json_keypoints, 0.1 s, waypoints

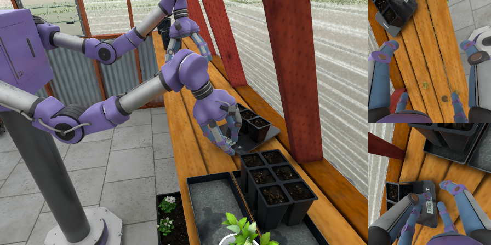R 847 -351 1048, 48 -5 -88, -81 35 -47, 34, tips 0 -6 179, 48 3 188, -1 47 190, -48 2 189. L 758 54 1176, 14 -26 -95, -86 -52 2, 195, tips 0 110 179, 110 0 179, 0 -110 179, -110 0 179. Camera 669 -940 1484, 4 85 -53, 100 -8 -4
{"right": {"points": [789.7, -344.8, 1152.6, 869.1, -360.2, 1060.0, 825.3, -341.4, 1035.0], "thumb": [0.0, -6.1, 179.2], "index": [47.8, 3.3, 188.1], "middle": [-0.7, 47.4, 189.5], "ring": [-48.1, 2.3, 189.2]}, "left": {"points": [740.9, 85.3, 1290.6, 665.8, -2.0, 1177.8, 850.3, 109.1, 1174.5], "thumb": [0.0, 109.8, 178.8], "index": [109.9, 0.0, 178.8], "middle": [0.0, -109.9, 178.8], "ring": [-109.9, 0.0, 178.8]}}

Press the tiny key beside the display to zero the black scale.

{"right": {"points": [789.6, -345.0, 1152.6, 855.3, -354.5, 1052.1, 839.0, -347.5, 1042.8], "thumb": [0.0, 29.3, 159.7], "index": [32.6, 5.1, 189.5], "middle": [-1.0, 35.4, 189.6], "ring": [-33.1, 3.8, 189.2]}, "left": {"points": [740.9, 85.4, 1290.6, 665.8, -1.9, 1177.8, 850.3, 109.1, 1174.5]}}
